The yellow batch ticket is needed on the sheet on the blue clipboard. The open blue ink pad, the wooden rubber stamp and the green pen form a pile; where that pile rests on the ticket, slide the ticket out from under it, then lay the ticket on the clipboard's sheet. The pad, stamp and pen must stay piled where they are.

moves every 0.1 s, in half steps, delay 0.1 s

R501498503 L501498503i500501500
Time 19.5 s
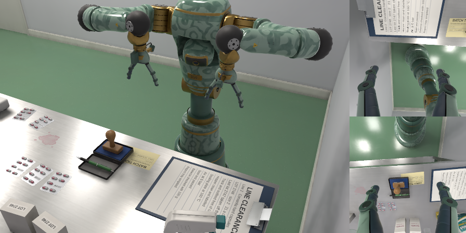C535 R473616464500600500589500454083t500451596i500549597e430582510 L531616434500600500411500546083t500550596i500451597e591583452

Li500513500
Li500522502
Li500537500
Li500543491
Li500540486
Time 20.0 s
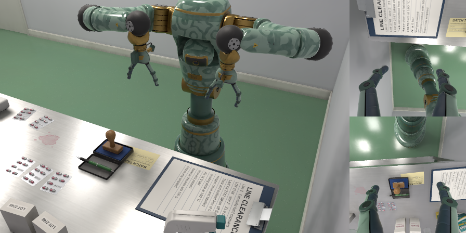C535 R473616464500600500589500454083t500451596i500549597e430582510 L531616434500600500411500546068t500550596i500470599e591583452

Li500530481
Li500517481
Li500509483
Li500503484
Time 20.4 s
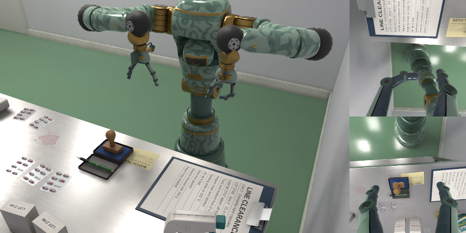C535 R473616464500600500589500454083t500451596i500549597e430582510 L531616434500600500411500546027t500550596i500511581e591583452

Li500501488
hold
hold
hold
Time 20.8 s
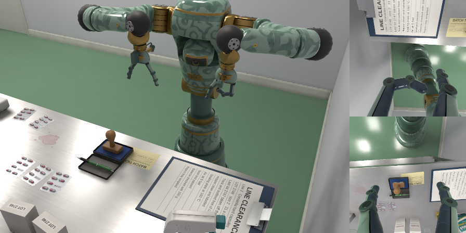C535 R473616464500600500589500454083t500451596i500549597e430582510 L531616434500600500411500546024t500550596i500515565e591583452

hold
L499498506
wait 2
R496500502t500501500i500499500 L496500502
R485508503497500501500t500509500i500488500 L479510500
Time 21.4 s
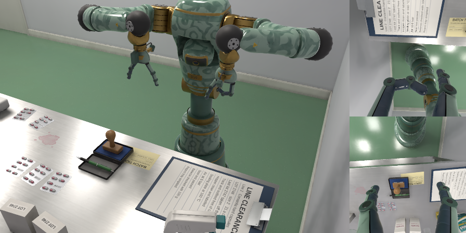C535 R473616464500600500589500454083t500451596i500549597e430582510 L531616434500600500411500546024t500550596i500515564e591583452

R470520499496500502500t500512500 L459522495499502502500
R460532498494500503500t500511500i500489500 L437534494501502503500
R454540497491500504500t500508499i500490499 L425542494502502504500
R456546496491500504500t500507500i500489500 L419546493
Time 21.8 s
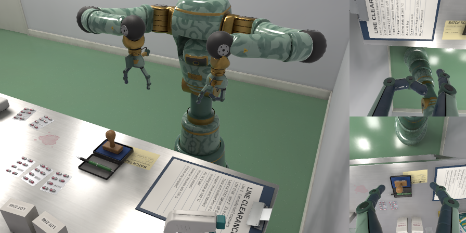C535 R468620464498600497589500454065t500461597i500537597e428585513 L523621433499600500412499547024t500550596i500515564e584584449

R462550494491500504500t500506500i500489500 L419546493501502503500
R469556494491500504500t500506500i500490500 L421546494501504503500
R475558495490500506500t500506500i500495500 L422548495502504504500
R482560495490500506500t500507500i500496500 L422550495501504505500
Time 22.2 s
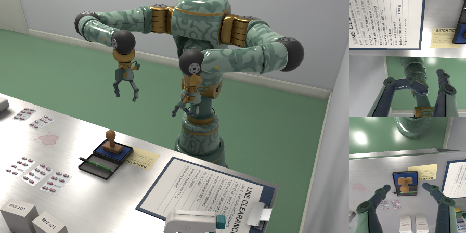C535 R459631462496599491589500454046t500469597i500526597e424591517 L506631431497600502413497548024t500550596i500515564e569588444

R488562493490500506500t500504500i500499500 L423552493501504505500e421524497
R492564493490500506500t500506499i500485496 L426554492
R497564494490500506500t500503500i500499500e500524500 L428556493502502504500
R500564491488500505500t500509498i500489497 L432560494501504505500
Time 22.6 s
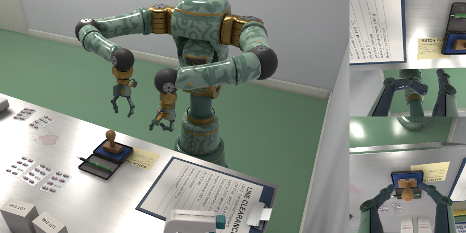C535 R456644460491598484589500454034t500476596i500521597e423598519 L489642429495600503414494551024t500550596i500515564e553593443

R503564490491500504500t500501500i500506501 L438562495501504505500
R505558491494500503500t500499500 L449562496501504505500
R504548493 L463558497
R505536496 L475546500
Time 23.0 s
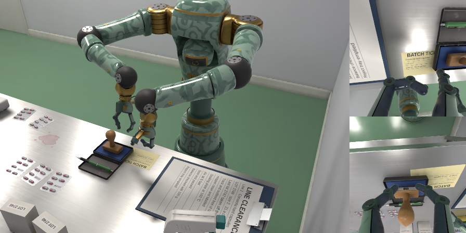C535 R456658457488597477589500454028t500480596i500518596e425603517 L475656428491599505416490553024t500550596i500515564e538602446

R504526498 L486532501
R503512499 L496516500
L502504501
hold
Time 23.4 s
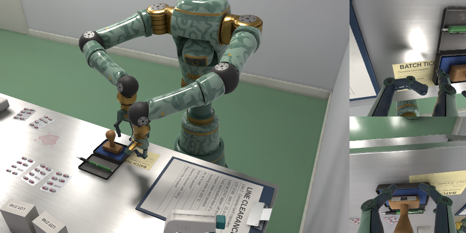C535 R456664456488597477589500454033t500478596i500522596e426607516 L471663427491599505416489553024t500550596i500515564e532607449

R502498501
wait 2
R503498502 L505498503
R505496503 L506498501
hold
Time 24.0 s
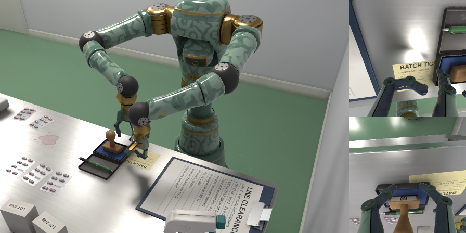C535 R456664456488597477589500454033t500478596i500522596e426607516 L471663427491599505416489553024t500550596i500515564e533607449

hold
hold
R500516496 L500524493
R500532488500502500500 L496550486
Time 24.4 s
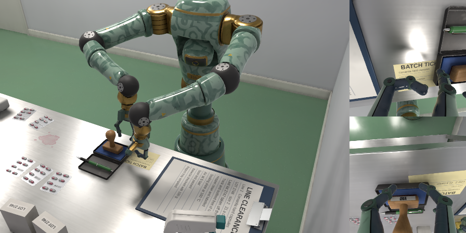C535 R456664456488597477589500454033t500478596i500522596e426607516 L471664427491599505416489553024t500550596i500515564e533607449

R499528486 L500550488
R499514490 L505534496500500500500
R500504496 L512516507
L515510518t500496502
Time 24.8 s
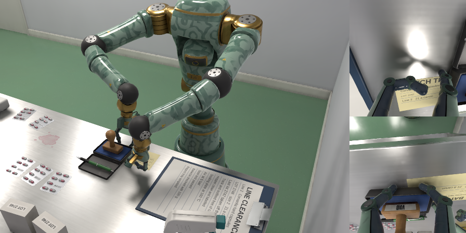C535 R456669454488597477589500453033t500478596i500522596e427609514 L471673424491599506416489553027t500553595i500515564e528612452

R500498500 L516508525t500492503
L517504531e520494489
L520504534e520492489
L521504535t500491504
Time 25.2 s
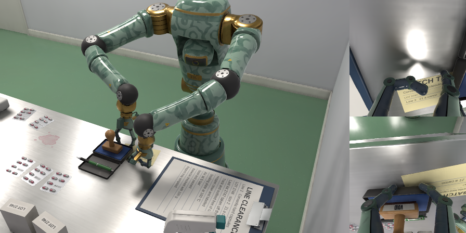C535 R456669453488597477588500453033t500478596i500522596e428610514 L474673429490599506416488553029t500555594i500515564e534612450

L521504535
R502496501 L520504534
L518506533
L519506531
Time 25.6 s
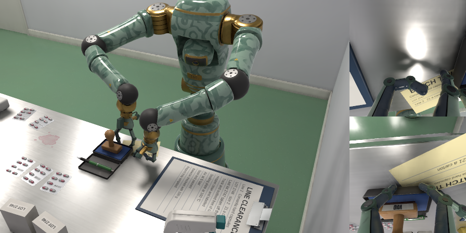C535 R456669453488597477588500453033t500478596i500522596e428609514 L477673435490599506416488553029t500554594i500515564e539610447

L517504531
L515502527
R504498505 L507490520
R505498507 L500476512
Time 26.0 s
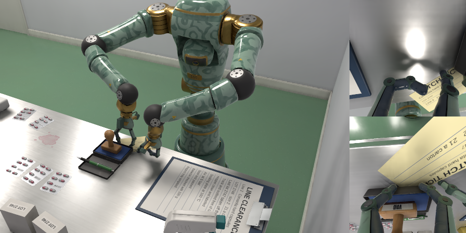C535 R456669453488597477588500453033t500478596i500522596e428609514 L479673440490599506416488553028t500553595i500515564e543610446

L500464509
L504462509
L505472507
L503482506
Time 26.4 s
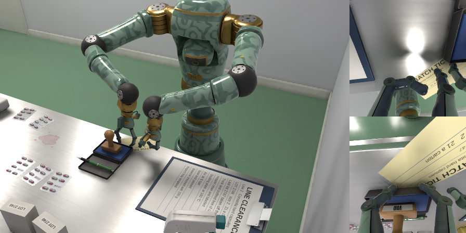C535 R456669454488597477589500453033t500478596i500522596e427609514 L479666441491599506416489553020t500546598i500515564e544607445

Lt500499500
hold
hold
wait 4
L506480513501494505500t500494499i500480528e512484495
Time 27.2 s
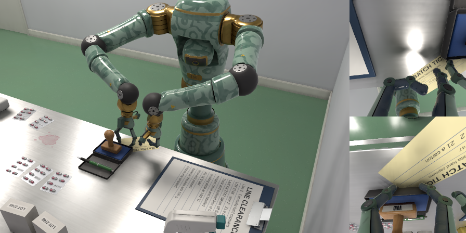C535 R456669454488597477589500453033t500478596i500522596e427609514 L479665442491599506416489553019t500545598i500515564e544606445

L511462525503488515500t500492499i500471533
L518452540505484524500t500492499
L522454554506480526500t500495499
L521468551505482524500t500496500
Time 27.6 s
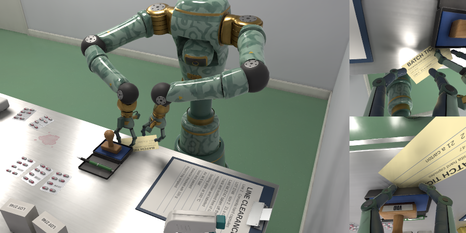C535 R456669454488597477588500453033t500478596i500522596e427610514 L481657448478597507413478545035t500537597i500491596e551602443

L511484550503492518500t500497499e536542505
L508492542504494514500t500491500e532610521
L512494532502490513500t500487500e527638538
L515498534503486515500t500487500e523640557
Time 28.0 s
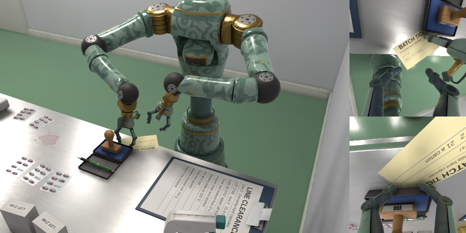C535 R456669454488597477589500453033t500478596i500522596e427609514 L484654457465594507414465537033t500530597i500486597e560612445

L517502551503484523500t500488500e517644583
R501498503 L519510559506480526500t500493498i500510496e518638602
L516518560506476529500t500495500i500499500e524612608
L510526554505476531500t500498500i500498500e529586606
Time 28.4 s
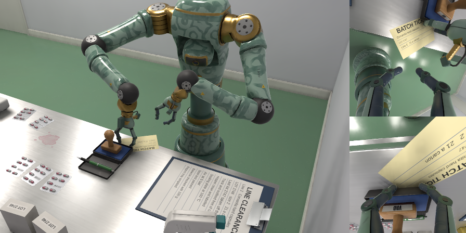C535 R456669454488597477589500453033t500478596i500522596e427609514 L487655467450586505417450524016t500517596i500490596e565642461

L505532544505478531500e533566608
L500536532505478531500e531554612
L494540519505478531500e523542612
L489540507505478531500e512532608
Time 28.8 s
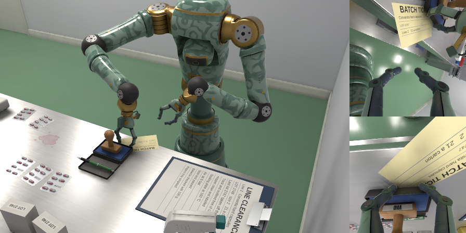C535 R456669454488597477588500453033t500478596i500522596e427609514 L487662475431573498428432509019t500515597i500486597e572657484

L483538493505478531500e496522599
L480536479506478529500e482516584
L478528474506480526500e472510560
L477520471504484521500e467506538
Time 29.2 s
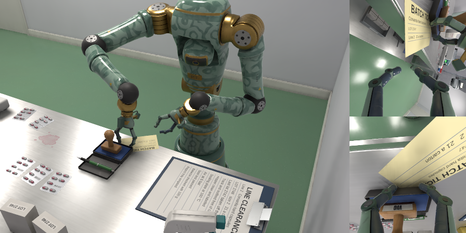C535 R456669454488597477588500453033t500478596i500522596e427609514 L483670472418556489444417495019t500515597i500485597e572662505

L478512469502490513500e463504513
L478506469e467504490
L482502471
L487500479
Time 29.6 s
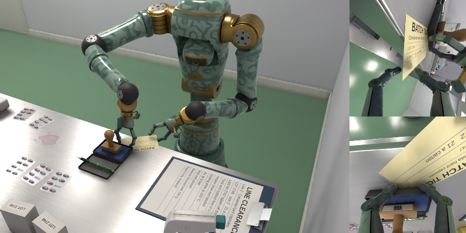C535 R456669454488597477589500453033t500478596i500522596e427609514 L478672466415550484451413490019t500515597i500485597e565663510

hold
hold
hold
L502500501t500495500i500505500
hold
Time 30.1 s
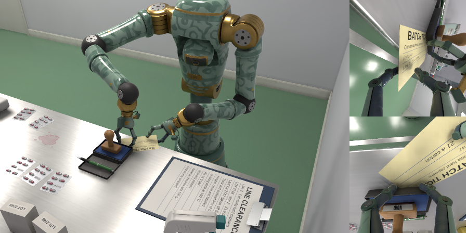C535 R456669454488597477589500453033t500478596i500522596e427609514 L477672464415550484451413491019t500515597i500485597e563664507

Lt500495500i500505500
Lt500495500i500505500
Lt500495500i500505500
Lt500495500i500505500
